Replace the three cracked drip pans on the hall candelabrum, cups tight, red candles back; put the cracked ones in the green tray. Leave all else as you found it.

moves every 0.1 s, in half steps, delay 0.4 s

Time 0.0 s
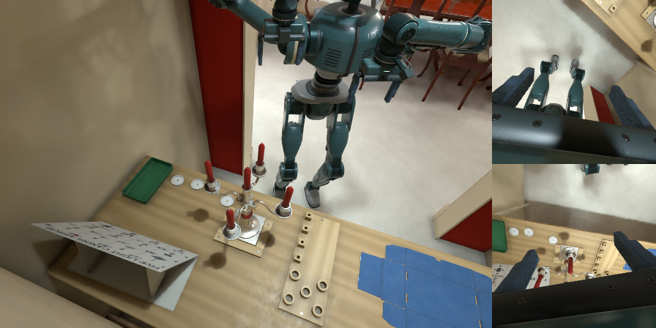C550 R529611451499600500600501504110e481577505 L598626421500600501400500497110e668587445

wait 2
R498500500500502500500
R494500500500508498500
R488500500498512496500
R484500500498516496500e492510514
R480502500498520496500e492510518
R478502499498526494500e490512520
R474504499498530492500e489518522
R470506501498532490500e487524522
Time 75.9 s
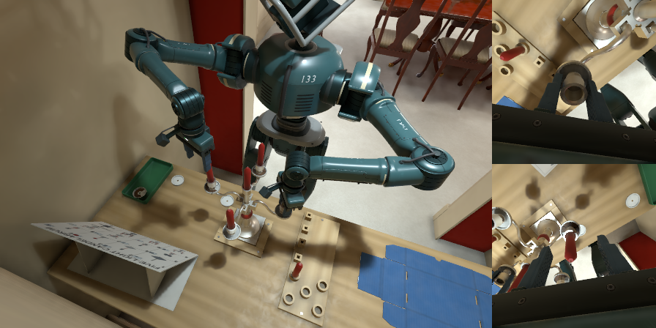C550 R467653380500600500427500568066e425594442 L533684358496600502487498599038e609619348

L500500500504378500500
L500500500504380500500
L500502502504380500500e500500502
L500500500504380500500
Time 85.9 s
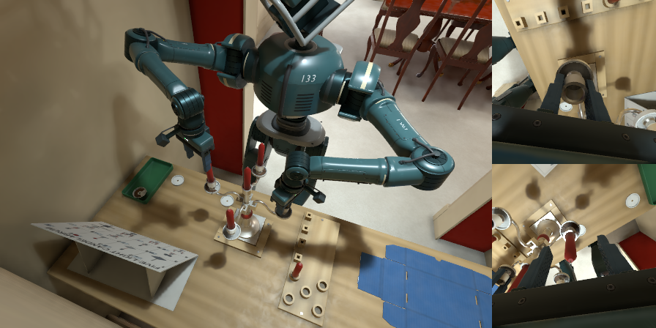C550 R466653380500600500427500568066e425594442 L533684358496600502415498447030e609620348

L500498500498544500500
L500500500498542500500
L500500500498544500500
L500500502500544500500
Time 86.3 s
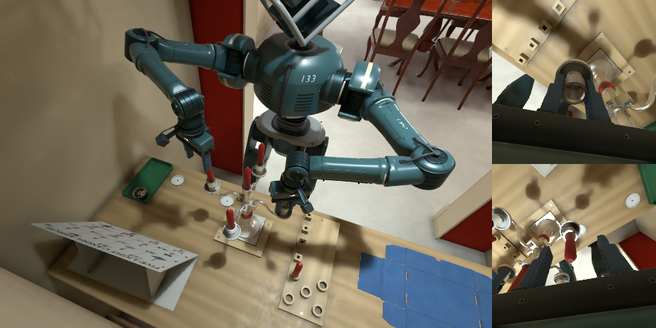C550 R467653380500600500427500568066e425595441 L533684358496600502400496494030e609619348

L500500502500542500500
L500500502500534500500
L500500500500498500500
hold
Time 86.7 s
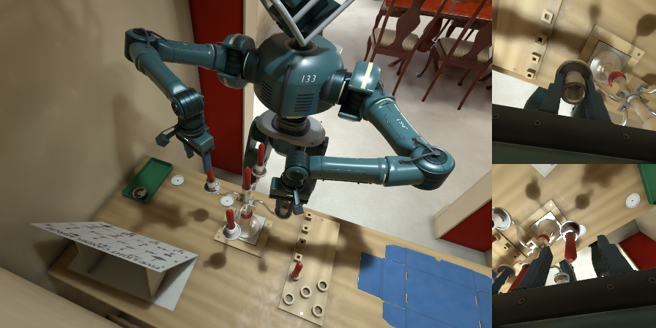C550 R467653380500600500427500568066e425594441 L533684358496600501403496524030e609619348

hold
hold
hold
L498500498498498500510
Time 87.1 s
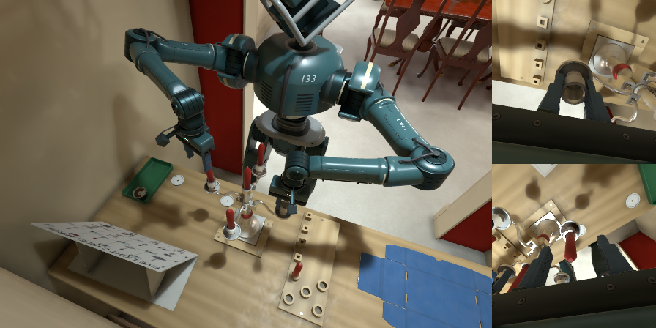C550 R467652380500600500427500568066e425594442 L533684358497600501405496532030e609619348

hold
hold
hold
hold
L502486500
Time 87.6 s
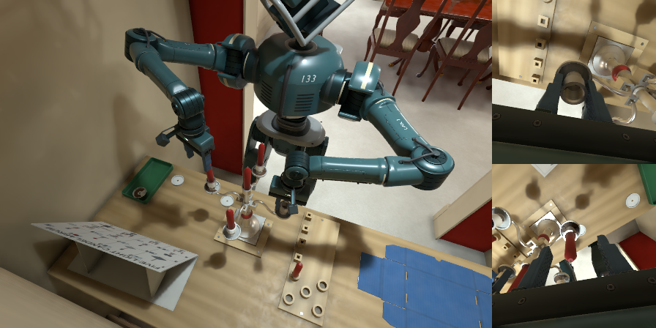C550 R467653380500600500427500568066e425594442 L533684358497600501405497531040e608619348

L502468500500500500506
L500456492
L497458478500498500500
L499474452
L500498424500496498500
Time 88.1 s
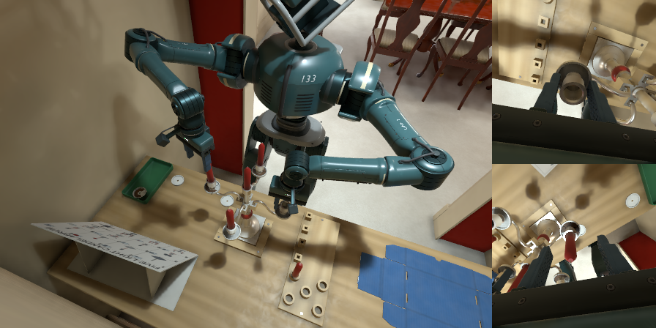C550 R467653380500600500427500568066e425594441 L533682358497600501405497531040e609618348

L510526408500494498500
L522552407500494498500
L532570415498494498500
L536582427498494496500
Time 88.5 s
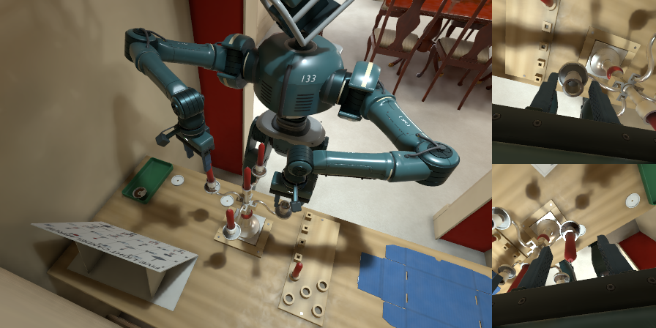C550 R467653380500600500427500568066e425594442 L533675351497600501405497530046e609616348

L537586441498494496500e506532502
L537588449498494498500e504532502
L529572463498496500500e504524502
L519554478e502522502
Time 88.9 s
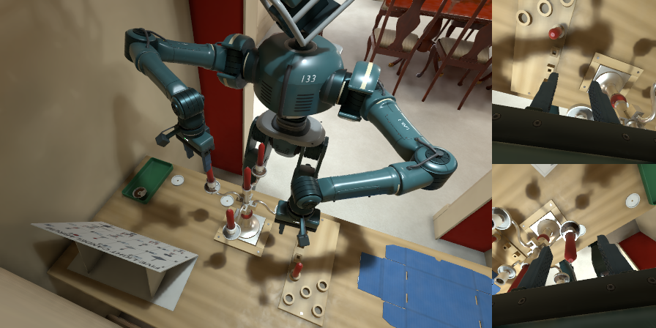C550 R467653380500600500427500568066e425594442 L537687333498600501403498526046e611622348

L508528488
L504512496
hold
hold
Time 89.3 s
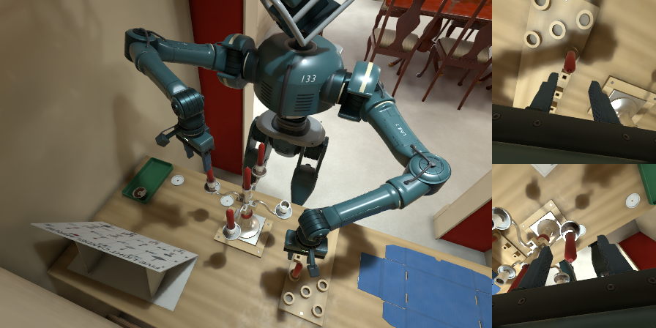C550 R467653380500600500427500568066e425595442 L544703323500600500402500522046e612628348

L500520500500498500486
L500540502
L500560504500500500500
L500564502
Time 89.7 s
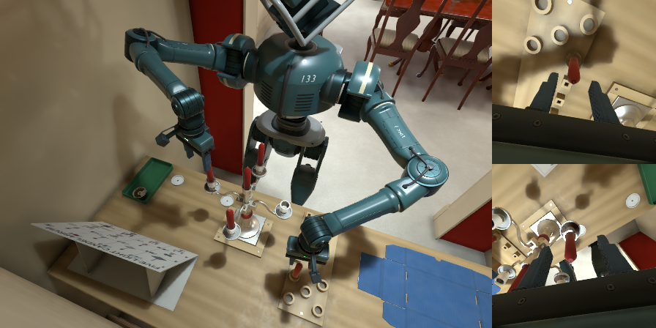C550 R467653380500600500427500568066e425594442 L545706322500600500402500522046e612629349

L500554500
L500536500
L500518500
hold
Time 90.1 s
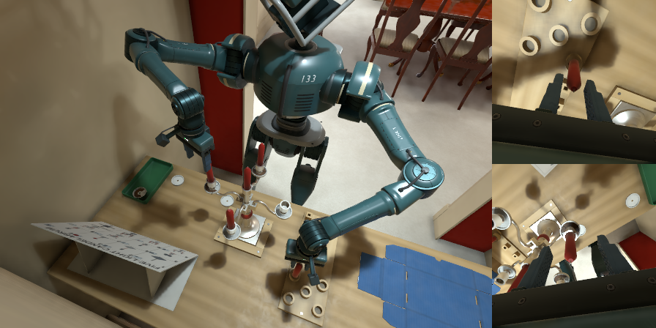C550 R467653380500600500427500568066e425594442 L545715322500600500402500522032e610634349

hold
L500500500500500500484
hold
hold
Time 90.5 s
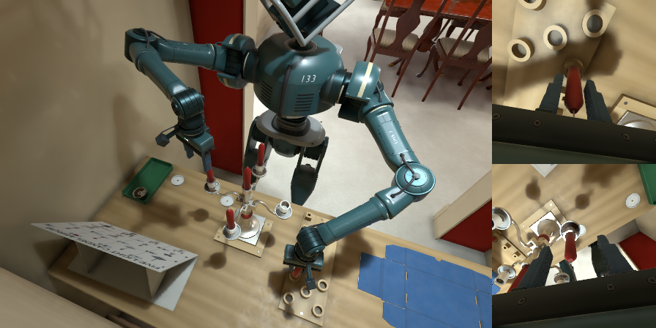C550 R467653380500600500427500568066e425594442 L545722322499600500402500522032e609636349

hold
hold
L500500500500500500494
hold
